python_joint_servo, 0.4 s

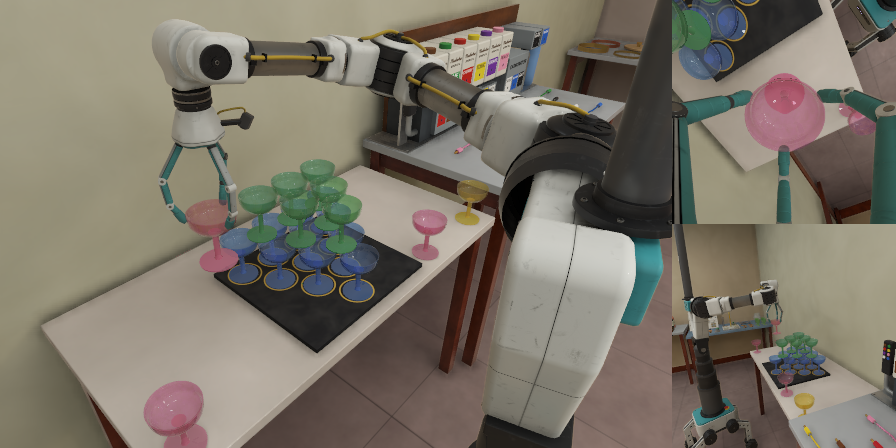R joints 100 35 -84 101 97 -99 -38, 595 -115 325, 0 0 -100, -26 97 0, 84, tips 0 -47 199, 43 25 199, -43 24 199. Torso joints 344. Base. Camera 64 422 771, 38 -75 -55, -89 -45 0
arm.servo_j([1.738, 0.615, -1.459, 1.771, 1.701, -1.727, -0.659])
arm.gripper.move(0.084)
arm.move_thumb(0.000, -0.047, 0.199)
arm.move_index(0.043, 0.025, 0.199)
arm.move_middle(-0.043, 0.024, 0.199)
torso.move(0.344)
base.move(0.000, 0.000, 0.000)

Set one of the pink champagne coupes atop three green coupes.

arm.servo_j([1.774, 0.823, -1.421, 1.807, 1.741, -1.806, -0.819])
arm.gripper.move(0.070)
arm.move_thumb(0.000, -0.042, 0.198)
arm.move_index(0.037, 0.021, 0.199)
arm.move_middle(-0.037, 0.021, 0.199)
torso.move(0.347)
